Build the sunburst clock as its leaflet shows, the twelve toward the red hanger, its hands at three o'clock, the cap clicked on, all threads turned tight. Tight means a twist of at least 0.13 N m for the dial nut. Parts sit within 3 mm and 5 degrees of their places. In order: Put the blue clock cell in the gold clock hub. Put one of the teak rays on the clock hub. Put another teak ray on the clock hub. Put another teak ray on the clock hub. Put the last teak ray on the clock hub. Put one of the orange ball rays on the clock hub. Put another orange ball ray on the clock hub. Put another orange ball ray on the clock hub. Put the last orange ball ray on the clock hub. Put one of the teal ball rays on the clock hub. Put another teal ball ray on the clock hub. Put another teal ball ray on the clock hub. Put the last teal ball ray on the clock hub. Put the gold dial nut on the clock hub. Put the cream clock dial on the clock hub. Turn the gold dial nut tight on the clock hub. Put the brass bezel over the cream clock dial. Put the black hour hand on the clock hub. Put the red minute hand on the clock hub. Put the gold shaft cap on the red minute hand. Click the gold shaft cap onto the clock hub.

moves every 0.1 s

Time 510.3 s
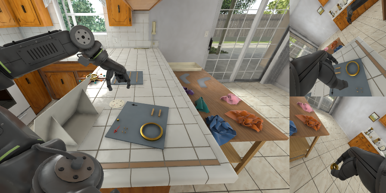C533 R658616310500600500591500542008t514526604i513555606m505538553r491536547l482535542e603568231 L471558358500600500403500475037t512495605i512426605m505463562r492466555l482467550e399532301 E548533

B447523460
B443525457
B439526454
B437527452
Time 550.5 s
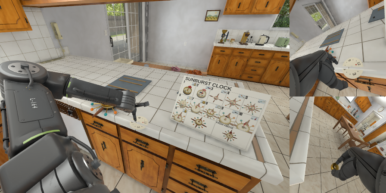C533 R658616310500600500591500542008t513526604i513556606m505538553r491536547l482535542e603569231 L482609375514599509522505403038t512495605i512427605m505463562r492466555l482467550e415537325 E548533

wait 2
Rt502515495 Li501499501m500500501
Lt500503500i502495501m500499510
Lt500509500i504489500m499488529
Lt501513499i505489499m499469539
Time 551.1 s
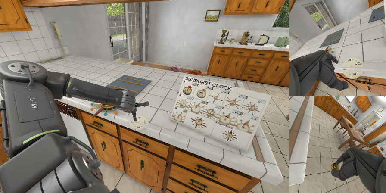C533 R658616310500600500591500542008t513526604i513556606m505538553r491536547l482535542e604569231 L482608375514599509522505403040t512496605i514424606m505464568r492466555l482467550e415536325 E548533

Lt501512498i506489498m500451532
Lm501461516
Lt500504499m501476502
Lm501489500
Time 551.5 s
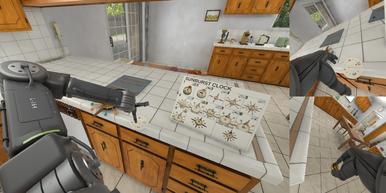C533 R658616310500600500591500542008t513526604i513556606m505538553r491536547l482535542e604569231 L482609375514599509522505403081t513509603i520411604m505418606r492466555l482467550e415536325 E548533

hold
hold
Lm500499500
L499499499501501501500
L498499501502504503500
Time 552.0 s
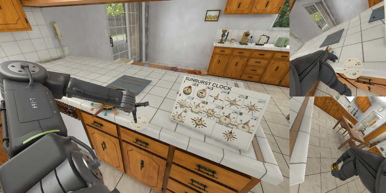C533 R658616310500600500591500542008t513526604i513556606m505538553r491536547l482535542e604569231 L482609375513599509522506403081t513511603i520411604m505410606r492466555l482467550e415536325 E548533

L497498503505511507500e499501499
L495498506508520513500e498500498
L492497509512529521500e496499496
L489496512515538529500e496497495
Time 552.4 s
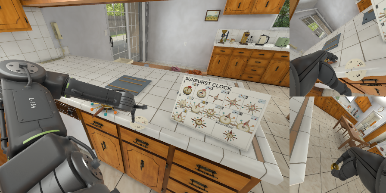C533 R658616310500600500591500542008t513526604i513556606m505538553r491536547l482535542e603569231 L480608377503599515502514401081t513511603i520411604m505410605r492466555l482467550e414536324 E548533

L487495513518545536500e495495493
L485495514522551544500e494495492
L483494513525556551500e494493490
L482493511528560559500e492493488
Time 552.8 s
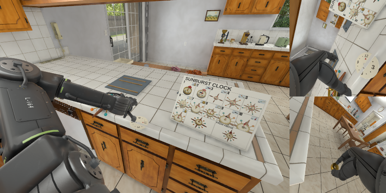C533 R658616310500600500591500542008t513526604i513556606m505538553r491536547l482535542e604569231 L475607383474587542442521421081t513511603i520411604m505410605r492466555l482467550e412533321 E548533

L482493507530562564500e491492486
L483494503532563568500e490493485
L484496497533562570500e490493484
L486499492534562570500e490493484
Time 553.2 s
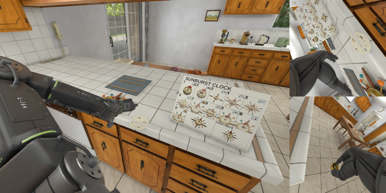C533 R658616310500600500591500542008t513526604i513556606m505538553r491536547l482535542e604569231 L469603387472540587405476481081t513511603i520411604m505410605r492466555l482467550e409531316 E548533

Rt503515496 L489502486533560568500e491494484
L490506480532557564500e491494484
L491510476529554558500e492496485
L491512474526549551500e493496487
